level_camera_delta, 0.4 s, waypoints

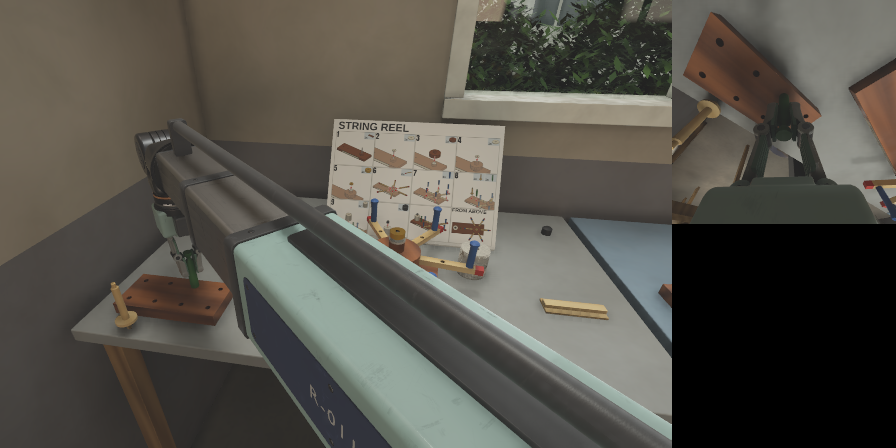R -282 419 579, 0 100 0, 80 0 59, 14. Base. Camera 494, 0 49 87, 100 0 0

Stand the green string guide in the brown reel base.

R500475500500500500493 B500500500
